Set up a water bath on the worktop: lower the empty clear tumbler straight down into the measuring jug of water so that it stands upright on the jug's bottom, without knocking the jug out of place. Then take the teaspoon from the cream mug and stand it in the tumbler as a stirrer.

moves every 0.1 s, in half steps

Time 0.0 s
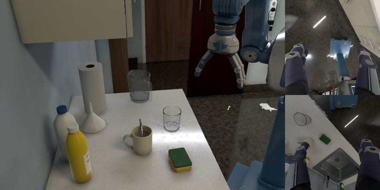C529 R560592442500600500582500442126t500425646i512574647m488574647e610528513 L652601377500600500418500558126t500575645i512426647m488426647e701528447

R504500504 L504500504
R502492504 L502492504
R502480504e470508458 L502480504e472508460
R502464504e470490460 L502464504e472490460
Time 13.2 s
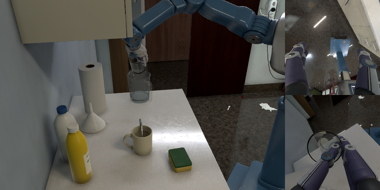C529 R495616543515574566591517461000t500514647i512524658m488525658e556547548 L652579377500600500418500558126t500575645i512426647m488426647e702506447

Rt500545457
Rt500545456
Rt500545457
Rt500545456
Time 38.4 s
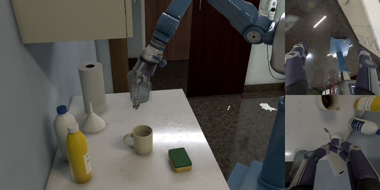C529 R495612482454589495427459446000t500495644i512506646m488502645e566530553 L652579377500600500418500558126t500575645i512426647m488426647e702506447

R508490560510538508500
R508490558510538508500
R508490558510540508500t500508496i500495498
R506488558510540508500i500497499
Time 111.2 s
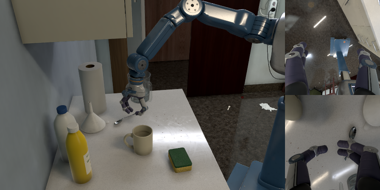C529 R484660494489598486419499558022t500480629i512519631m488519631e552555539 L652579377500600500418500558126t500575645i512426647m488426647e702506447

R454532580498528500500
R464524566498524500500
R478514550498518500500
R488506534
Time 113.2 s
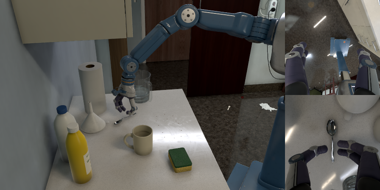C529 R475666505487598486429500570022t500480629i512519631m488519631e549564541 L652579377500600500418500558126t500575645i512426647m488426647e702506447

hold
hold
hold
hold
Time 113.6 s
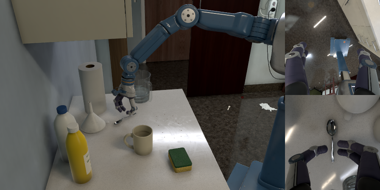C529 R475666505487598486429500570022t500480629i512519631m488519631e549564541 L652579377500600500418500558126t500575645i512426647m488426647e702506447

hold
hold
hold
hold
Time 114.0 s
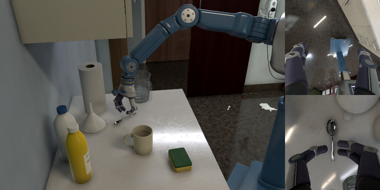C529 R475666505487598486429500570022t500480629i512519631m488519631e549564541 L652579377500600500418500558126t500575645i512426647m488426647e702506447

hold
hold
hold
hold
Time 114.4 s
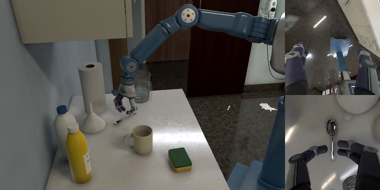C529 R475666505487598486429500570022t500480629i512519631m488519631e549564541 L652579377500600500418500558126t500575645i512426647m488426647e702506447

hold
hold
hold
hold
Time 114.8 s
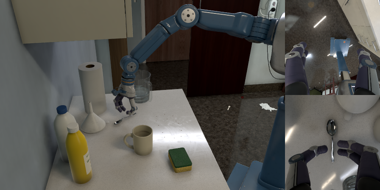C529 R475666505487598486429500570022t500480629i512519631m488519631e549564541 L652579377500600500418500558126t500575645i512426647m488426647e702506447

hold
hold
hold
hold
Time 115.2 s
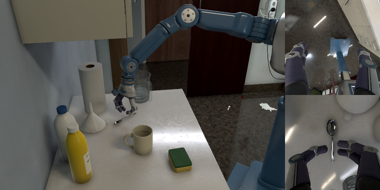C529 R475666505487598486429500570022t500480629i512519631m488519631e549564541 L652579377500600500418500558126t500575645i512426647m488426647e702506447

hold
hold
hold
hold
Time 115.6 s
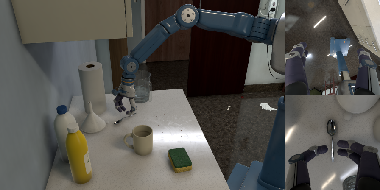C529 R475666505487598486429500570022t500480629i512519631m488519631e549564541 L652579377500600500418500558126t500575645i512426647m488426647e702506447

hold
hold
hold
hold
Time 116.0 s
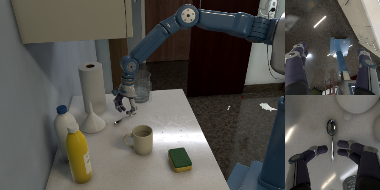C529 R475666505487598486429500570022t500480629i512519631m488519631e549564541 L652579377500600500418500558126t500575645i512426647m488426647e702506447

hold
hold
hold
hold
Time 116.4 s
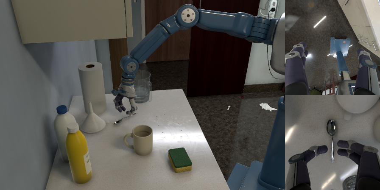C529 R475666505487598486429500570022t500480629i512519631m488519631e549564541 L652579377500600500418500558126t500575645i512426647m488426647e702506447

hold
hold
hold
hold
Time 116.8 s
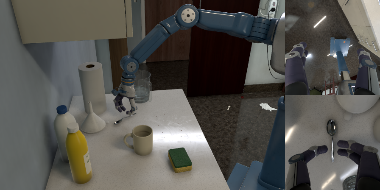C529 R475666505487598486429500570022t500480629i512519631m488519631e549564541 L652579377500600500418500558126t500575645i512426647m488426647e702506447

hold
hold
hold
hold
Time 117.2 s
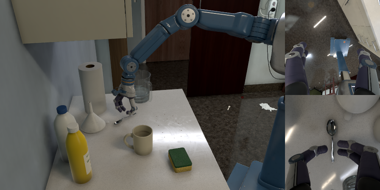C529 R475666505487598486429500570022t500480629i512519631m488519631e549564541 L652579377500600500418500558126t500575645i512426647m488426647e702506447

hold
hold
hold
hold
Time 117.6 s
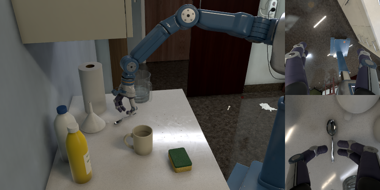C529 R475666505487598486429500570022t500480629i512519631m488519631e549564541 L652579377500600500418500558126t500575645i512426647m488426647e702506447

hold
hold
hold
hold
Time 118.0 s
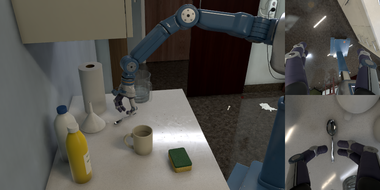C529 R475666505487598486429500570022t500480629i512519631m488519631e549564541 L652579377500600500418500558126t500575645i512426647m488426647e702506447

hold
hold
hold
hold
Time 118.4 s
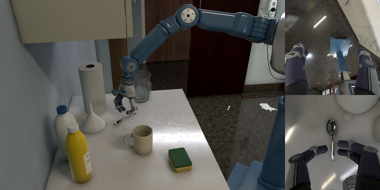C529 R475666505487598486429500570022t500480629i512519631m488519631e549564541 L652579377500600500418500558126t500575645i512426647m488426647e702506447

hold
hold
hold
hold
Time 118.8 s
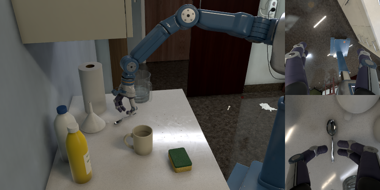C529 R475666505487598486429500570022t500480629i512519631m488519631e549564541 L652579377500600500418500558126t500575645i512426647m488426647e702506447

hold
hold
hold
hold
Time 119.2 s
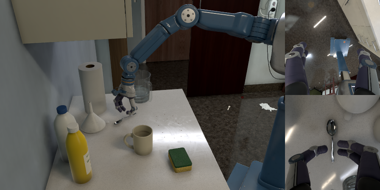C529 R475666505487598486429500570022t500480629i512519631m488519631e549564541 L652579377500600500418500558126t500575645i512426647m488426647e702506447

R506498510504502498500
R506502510506502496500
R506506508508502496500
R506510506508502494500
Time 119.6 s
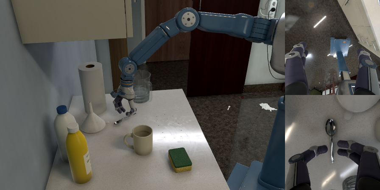C529 R475668505489599490429500571022t500480629i512519631m488519631e549566537 L652579377500600500418500558126t500575645i512426647m488426647e702506447

R506512506508502494500
R506512504508502494500
R508510506
R510510506
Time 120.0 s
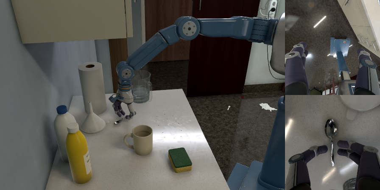C529 R474672504493600494429500571022t500480629i512519631m488519631e549572530 L652579377500600500418500558126t500575645i512426647m488426647e702506447

R510508510
R510506512502500500500
hold
hold
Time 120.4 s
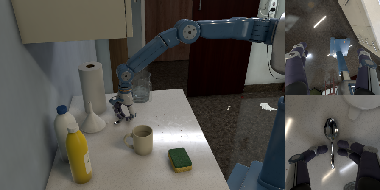C529 R474675504494600494429500570022t500480629i512519631m488519631e549575529 L652579377500600500418500558126t500575645i512426647m488426647e702506447

R510492510
hold
hold
Rt500503501i500497500m500497500
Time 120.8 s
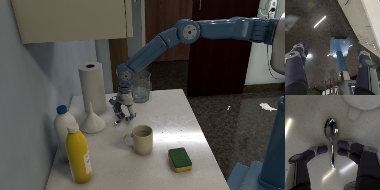C529 R474675504494600494429500570022t500480629i512519631m488519631e549575529 L652579377500600500418500558126t500575645i512426647m488426647e702506447

Rt500506501i500495500m500495500
Rt500506500i500495500m500495500
Ri500495500m500495500
Rt500503500i500495500m500495500
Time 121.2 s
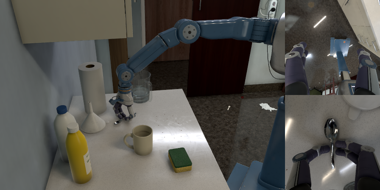C529 R474675504494600494429500570010t500486630i512513631m488513631e549575529 L652579377500600500418500558126t500575645i512426647m488426647e702506447

Rt500503500i500495500m500495500
Rt500503500i500495500m500495500
Rt500504500i500495500m500495500
Rt500504500i500495500m500494500
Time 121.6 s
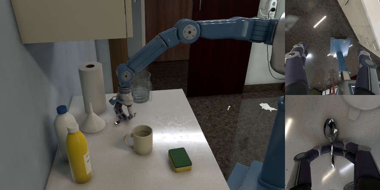C529 R474674504494600494429500570002t500489630i512508631m488508631e549575529 L652579377500600500418500558126t500575645i512426647m488426647e702506447

Rt500500499i500499499m500499499
Rt500501498i500499498m500499498
Rt500502497i500499498
Rt500504498i500497499m500497499
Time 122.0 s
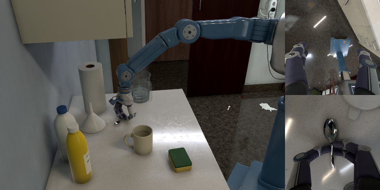C529 R474675504494600494429500570002t500489629i512508630m488508631e549575529 L652579377500600500418500558126t500575645i512426647m488426647e702506447

hold
hold
hold
Rm500497498
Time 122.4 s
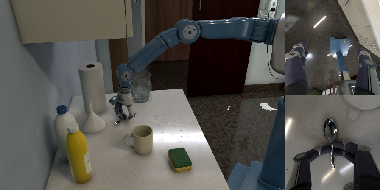C529 R474674504494600494429500570002t500489630i512508631m488508631e549575529 L652579377500600500418500558126t500575645i512426647m488426647e702506447

hold
hold
hold
hold
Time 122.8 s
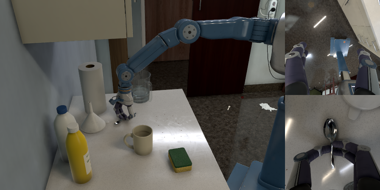C529 R474674504494600494429500570001t500489630i512508631m488508631e549575529 L652579377500600500418500558126t500575645i512426647m488426647e702506447

hold
hold
hold
hold
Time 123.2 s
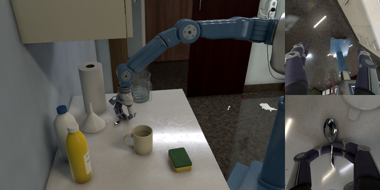C529 R474674504494600494429500570001t500489630i512508631m488507631e549575529 L652579377500600500418500558126t500575645i512426647m488426647e702506447

hold
hold
hold
hold
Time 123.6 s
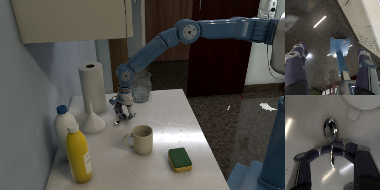C529 R474674504494600494429500570001t500489630i512508631m488507631e549575529 L652579377500600500418500558126t500575645i512426647m488426647e702506447

hold
hold
hold
hold
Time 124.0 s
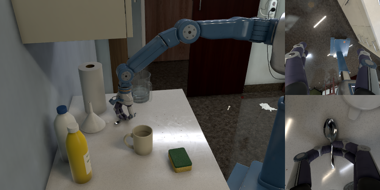C529 R474674504494600494429500570001t500489630i512508631m488507631e549575529 L652579377500600500418500558126t500575645i512426647m488426647e702506447

hold
hold
hold
hold
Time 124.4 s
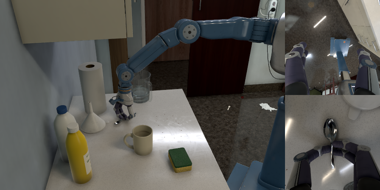C529 R474674504494600494429500570001t500489630i512508631m488507631e549575529 L652579377500600500418500558126t500575645i512426647m488426647e702506447

Ri500497498m500498499
hold
hold
hold
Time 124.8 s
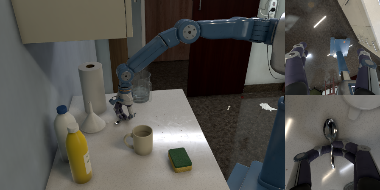C529 R474674504494600494429500570001t500489630i512508631m488508631e549575529 L652579377500600500418500558126t500575645i512426647m488426647e702506447

hold
hold
hold
hold
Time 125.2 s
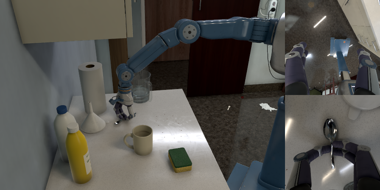C529 R474674504494600494429500570001t500489630i512508631m488508631e549575529 L652579377500600500418500558126t500575645i512426647m488426647e702506447

hold
hold
hold
hold
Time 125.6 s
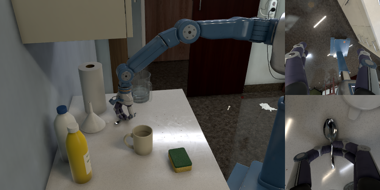C529 R474674504494600494429500570001t500489630i512508631m488508631e549575529 L652579377500600500418500558126t500575645i512426647m488426647e702506447

hold
hold
R510488510
R510482510
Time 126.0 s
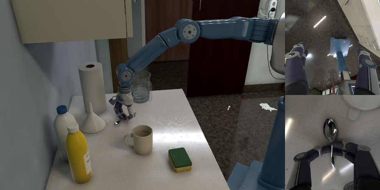C529 R474674504494600494429500570001t500489630i512508631m488508631e549575529 L652579377500600500418500558126t500575645i512426647m488426647e702506447

R510476510
R510474512
R512476512
R512480512
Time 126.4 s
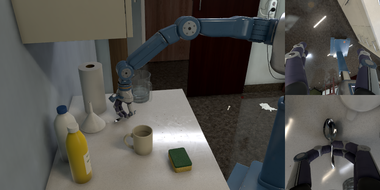C529 R474671504494600494429500570001t500489630i512508631m488508631e549572530 L652579377500600500418500558126t500575645i512426647m488426647e702506447

R510484510
hold
hold
hold
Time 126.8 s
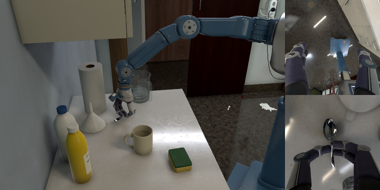C529 R474670504494600494429500570001t500489630i512508631m488508631e549571530 L652579377500600500418500558126t500575645i512426647m488426647e702506447

hold
hold
hold
hold
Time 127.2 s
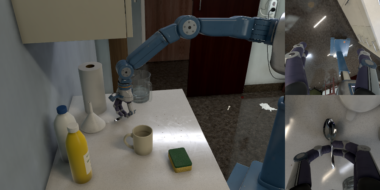C529 R474670504494600494429500570001t500489630i512508631m488508631e549571530 L652579377500600500418500558126t500575645i512426647m488426647e702506447

hold
hold
hold
hold
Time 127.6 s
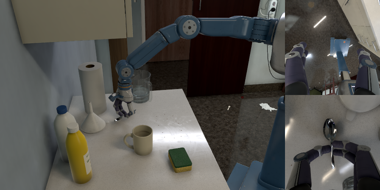C529 R474670504494600494429500570001t500489630i512508631m488508631e549571530 L652579377500600500418500558126t500575645i512426647m488426647e702506447

hold
hold
hold
hold
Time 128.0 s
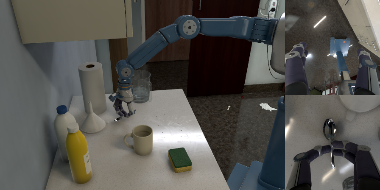C529 R474670504494600494429500570001t500489630i512508631m488508631e549571530 L652579377500600500418500558126t500575645i512426647m488426647e702506447

hold
hold
hold
hold
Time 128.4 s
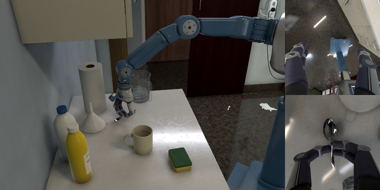C529 R474670504494600494429500570001t500489630i512508631m488508631e549571530 L652579377500600500418500558126t500575645i512426647m488426647e702506447

hold
hold
hold
hold
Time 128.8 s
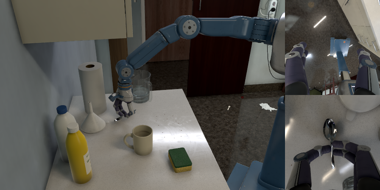C529 R474670504494600494429500570001t500489630i512508631m488508631e549571530 L652579377500600500418500558126t500575645i512426647m488426647e702506447

hold
hold
hold
hold
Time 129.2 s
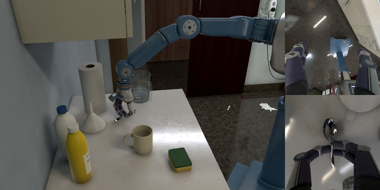C529 R474670504494600494429500570001t500489630i512508631m488508631e549571530 L652579377500600500418500558126t500575645i512426647m488426647e702506447

hold
hold
hold
hold
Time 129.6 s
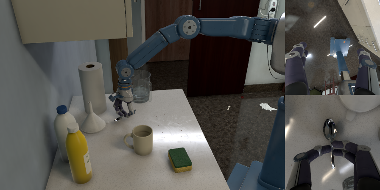C529 R474670504494600494429500570001t500489630i512508631m488508631e549571530 L652579377500600500418500558126t500575645i512426647m488426647e702506447

hold
hold
hold
hold
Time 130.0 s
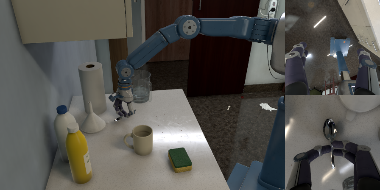C529 R474670504494600494429500570001t500489630i512508631m488508631e549571530 L652579377500600500418500558126t500575645i512426647m488426647e702506447

hold
hold
R514492508
R522492506500498500500
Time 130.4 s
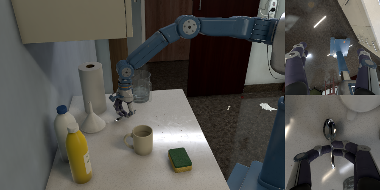C529 R475670504494600494429500570001t500489630i512508631m488508631e549571530 L652579377500600500418500558126t500575645i512426647m488426647e702506447

R532490500500492500500
R540488496502486502500
R552488488502482502500
R562488482500478500500
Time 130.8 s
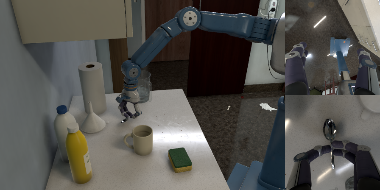C529 R483669500494600493421499561001t500489630i512508631m488508631e550564533 L652579377500600500418500558126t500575645i512426647m488426647e702506447

R566486478500476498500
R568486476502474498500
R568488474502474500500
R568488470500472500500
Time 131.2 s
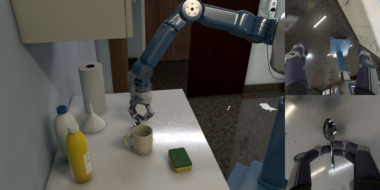C529 R495668492495600492411499545001t500489630i512508631m488508631e551557536 L652579377500600500418500558126t500575645i512426647m488426647e702506447

R566486468500472500500
R564486464500472498500
R562486462500474498500
R558488460500476500500
